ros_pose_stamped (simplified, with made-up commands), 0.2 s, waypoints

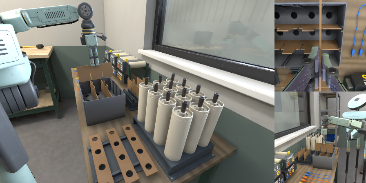R 649 -20 216, 5 -6 -100, 78 63 0, 2. Base. Camera -2 -407 403, 88 18 -44, 22 -97 5
pose: {position: {x: 0.6493, y: -0.0198, z: 0.2162}, orientation: {x: 0.429, y: 0.903, z: -0.015, w: 0.034}}
gripper: {position: 0.0021}
base: {forward: 0.0000, left: 0.0000, turn_left: 0.000}

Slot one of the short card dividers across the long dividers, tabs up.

pose: {position: {x: 0.6491, y: -0.0201, z: 0.2035}, orientation: {x: 0.428, y: 0.903, z: -0.016, w: 0.035}}
gripper: {position: 0.0000}
base: {forward: 0.0000, left: 0.0002, turn_left: 0.000}
